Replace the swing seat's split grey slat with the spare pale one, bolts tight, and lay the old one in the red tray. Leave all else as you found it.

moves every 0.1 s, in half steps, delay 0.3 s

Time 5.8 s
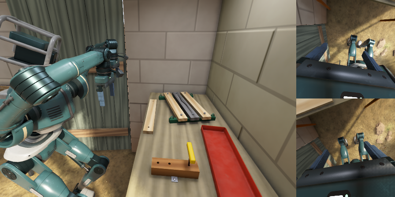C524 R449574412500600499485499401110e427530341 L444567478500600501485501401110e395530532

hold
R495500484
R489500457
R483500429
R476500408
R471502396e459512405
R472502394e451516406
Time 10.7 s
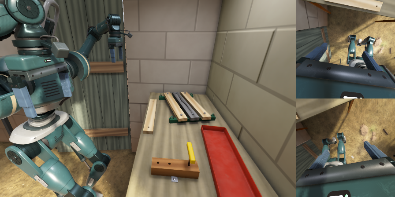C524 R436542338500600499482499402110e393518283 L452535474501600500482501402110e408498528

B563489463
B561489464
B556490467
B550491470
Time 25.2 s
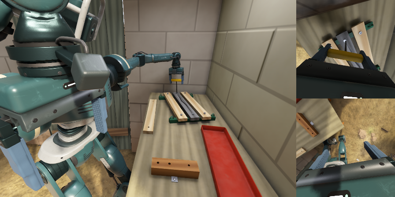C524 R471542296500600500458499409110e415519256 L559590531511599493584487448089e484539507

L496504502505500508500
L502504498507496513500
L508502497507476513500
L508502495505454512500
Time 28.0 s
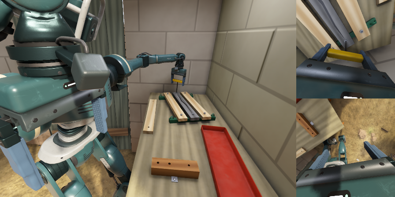C524 R471542296500600499458499409110e415519256 L561591531501600500422501563089e491541504

L500498498498384498500
L500498498498382498500
L500498498500384498500
Re500500498 L502498498500384498500e500506500
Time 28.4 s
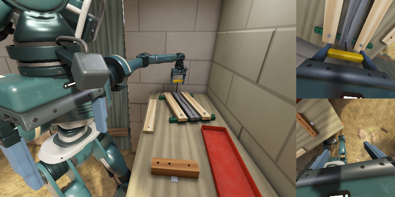C524 R471542296500600499458499409110e415519256 L561591531501600500405501470089e490541504

L502498498498390498500
L502498498498430498500
L500500498500476500500
hold
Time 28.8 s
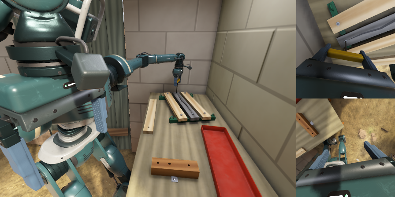C524 R471542296500600500458499409110e415519256 L560591531501600500461501408089e490541504

L500500498498500500500
hold
hold
L500498498498508500500
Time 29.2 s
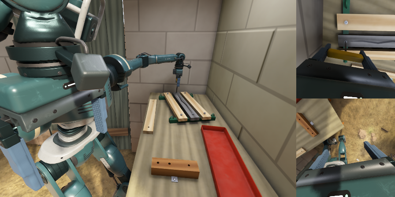C524 R471542296500600500458499409110e415519255 L561592531501600500492501400089e490541504

L500494498498514500500
L500486498498510500500
L498478498
L498484500
hold
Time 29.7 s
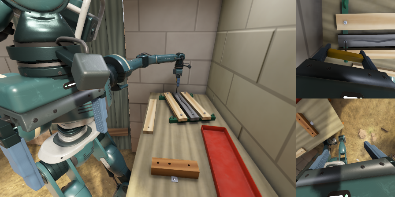C524 R471542296500600499458499409110e415519256 L561591531502600500488500401089e490541504

hold
hold
L503498488502526500500
L504496474502556500500
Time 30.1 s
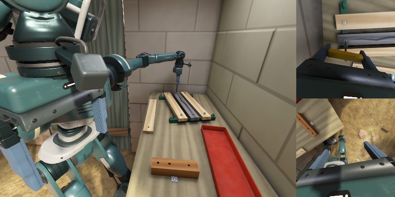C524 R471542296500600499458499409110e415519255 L561588530502600499485500401089e490541504

L505496460500580502500
L507496452500596502500
L510496449500606500500
L508494448500608500500
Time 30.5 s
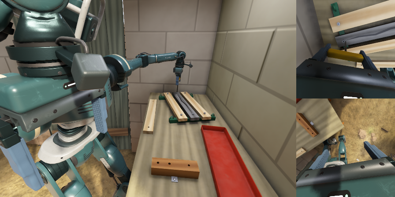C524 R471542296500600499458499409110e415519256 L561588527502600500459501409089e490541505

L506494448500608502500
L508494446500608502500
L510496447500606502500
L508496446500606500500
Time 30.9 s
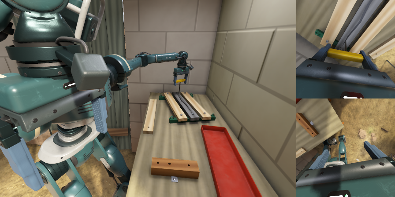C524 R471542296500600499458499409110e415519256 L563587516502600500407502464089e489540505

L508494446500608500500
L508494448500608502500
L508496448500608502500
L508496448500608500500
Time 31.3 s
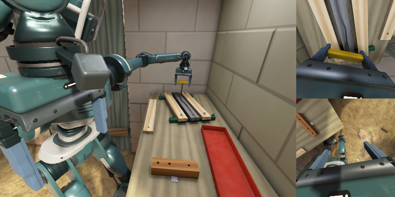C524 R471542296500600499458499409110e415519256 L565586504502600500409501542089e490540504

L508494446500608500500
L508494446500608502500
L510496449500608502500
L510496449500608502500
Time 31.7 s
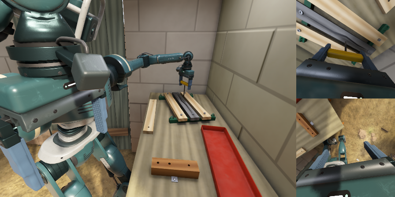C524 R471542296500600499458499409110e415519256 L566585493502600500468500595089e492541503

L508496448500608500500
L508494446500608500500
L508494446500608502500e523504488
Re498496500 L508496448500606502500e525502486
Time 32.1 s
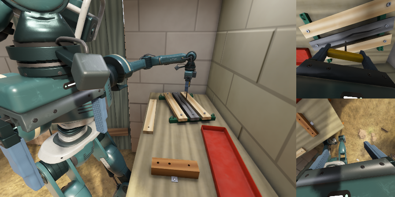C524 R471542296500600499458499409110e415519256 L568584483501600500537499593089e497543501

L508496446500608500500e523504486
L508494446500608500500e525508486
L508494448502608502500e527506482
L508494448502608502500e528504480
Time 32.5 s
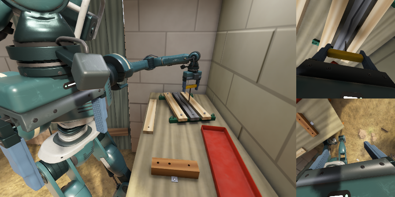C524 R471542296500600500458499409110e415518255 L570583471501600500593499537089e502544498

L508496446500608502500
L508496446500608502500
L508496448500606500500
L508498448500606500500
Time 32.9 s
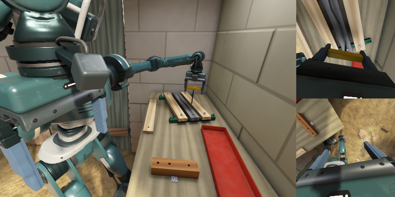C524 R471542296500600499458499409110e415519256 L572582459501600500586500450089e507545494

L507506454500596502500
L507514462500578502500
L504520478500546500500
L501520492
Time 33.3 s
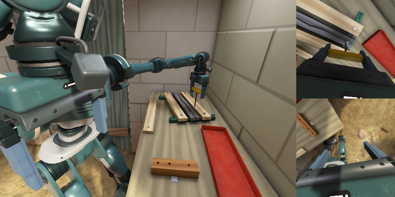C524 R471542296500600499458499409110e415519256 L573581448501600500525500403089e513547489

L498512502500502500500
hold
L500500500
hold
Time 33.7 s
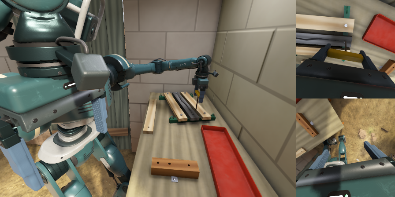C524 R471542296500600499458499409110e415519256 L574585444501600500497500400089e516548487

hold
L500500500
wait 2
L488510497508502499500
L478518496514502497500
L482520493516500497500
L493516491512500499500
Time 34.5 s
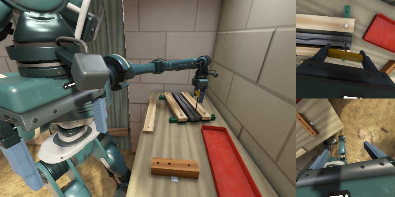C524 R471542296500600500458499409110e415519256 L574586444501600501497501400089e516548487

L498514494508500501500
L500510498
L500508498
L500506496
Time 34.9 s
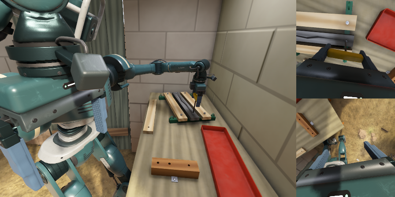C524 R471542296500600500458499409110e415519256 L571589442502599511496511401089e516549486

L500502496
L500500496498500500500
L500500498492500499500
L500500500486496499500
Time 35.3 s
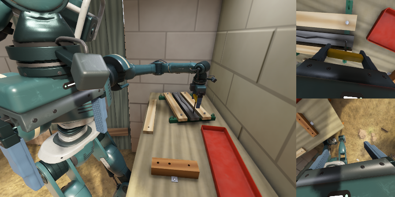C524 R471542296500600500458499409110e415519256 L571591442502599512497513401089e516550486

L500502504482478499500
L500502506482454499500
L500502506486430497500
L500502504492414497500
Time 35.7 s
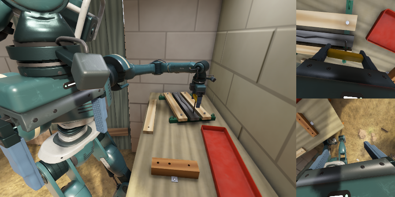C524 R471542296500600499458499409110e415519256 L571591443502600508500508400089e515550487

L500502502496404500500
L500504502498400500500
L500504500498406500500e500492502
L500506500498418500500
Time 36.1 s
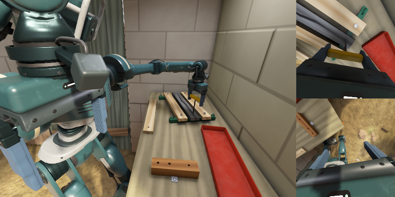C524 R471542296500600500458500409110e415519256 L571591444502600502552500414089e513549489

L500504500500450500500
L500504500500482500500
hold
hold
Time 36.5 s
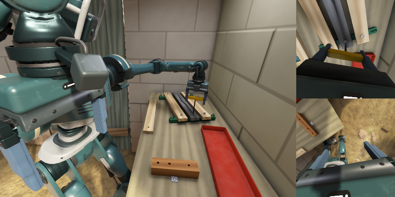C524 R471542296500600500458499409110e415519256 L571592444501600501593500463089e513549489

L500502500500452500500
L500500500500404500500
L500500500500386500500
L498500500500384498500
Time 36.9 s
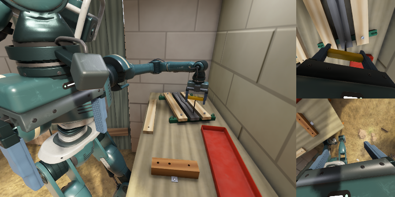C524 R471542296500600499458500409110e415519256 L571592444500600501595500470089e513549489

L498500500500382498500
L500500500500382500500
L500500500500384500500
L500500500500382500500
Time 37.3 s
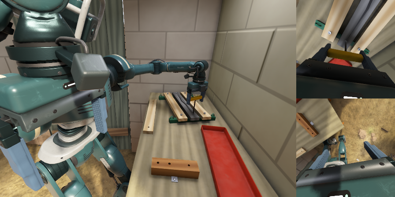C524 R471542296500600500458499409110e415519256 L570592444500600501586500552089e513549489

L500500500500382500500
L500500500500384500500
L500500498500382500500
L500500498500382500500e496496504
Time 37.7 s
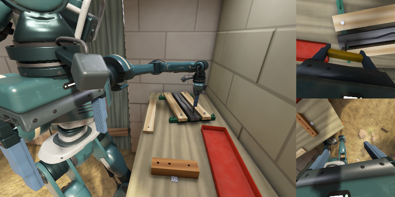C524 R471542296500600500458499409110e415519256 L570592444499600499515501599089e513550489

L500500500500382500500
L500500500500384500500
L500500500500384500500
L500500500500384500500
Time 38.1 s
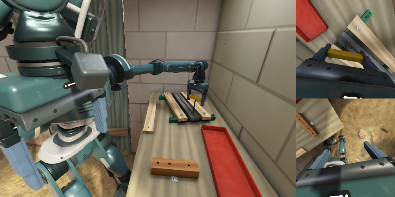C524 R471542296500600499458499409110e415519256 L571592444499600498434501575089e513550489

L500500500500382500500
L500500500500390500500
L500500500500430500500
hold
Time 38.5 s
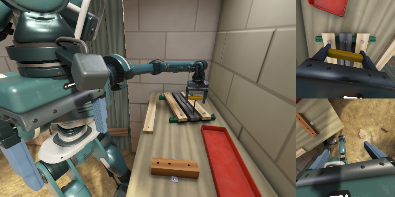C524 R471542296500600500458499409110e415519255 L571591444501600498400501499089e512550490

L500500500500496500500
hold
hold
L500498500500508500500
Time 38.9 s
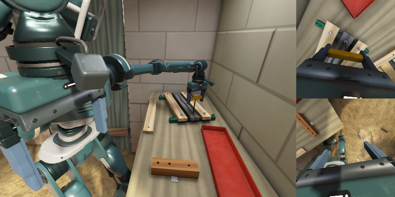C524 R471542296500600500458499409110e415519255 L571591444501600498409500458089e512550490

L500496500500514500500
L500486500500510500500
L500480500
L500484498
hold
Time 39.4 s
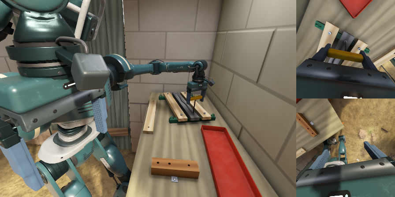C524 R471542296500600500458499409110e415519255 L571591444501600498407501463089e512550490

hold
hold
L495500486500526498500
L490498467500552498500e509498493
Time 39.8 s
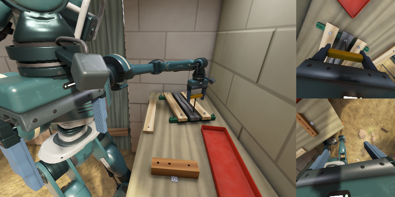C524 R471542296500600500458499409110e415519256 L571588444501600498407500464089e513550489

L485498451502578500500e517500483
L482496441502594500500e522504477
L480498436502602500500e524506474
L481496434500602498500e522504475
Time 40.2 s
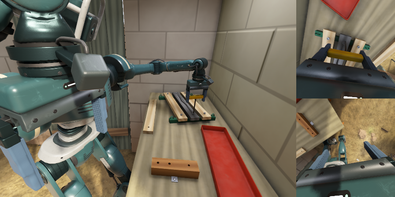C524 R471542296500600499458499409110e415519256 L569588439502600498401502489089e513549489

L481496434500604498500e524504472
L481496434500606500500e529504464
L481498434502604500500
L481496434502606498500
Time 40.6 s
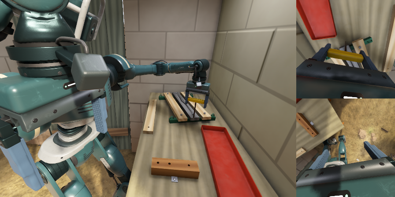C524 R471542296500600499458499409110e415519256 L565588425502600499420502560089e518550483

L480498436502604498500
L481498434502604500500
L481496434502606500500
L481496434500604500500
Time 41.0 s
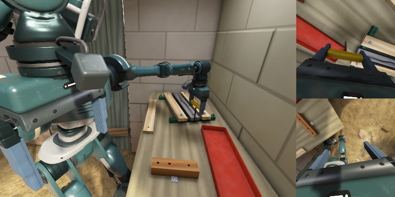C524 R471542296500600499458499409110e415519256 L561587411502600499486501599089e524551476

L481498434500604500500e521494455
L481498434502604500500e521480453
L480496436502604500500e519482453
L480496436502604500500e518492449
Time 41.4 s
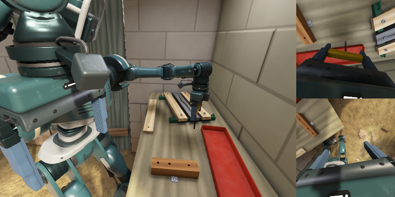C524 R471542296500600499458499409110e415519256 L557586397502600499560500580089e530552466

L481496434500606500500e516496447
L481496434500606500500e514494445
L479498434502604500500e512484447
L481498434502606498500e510476447
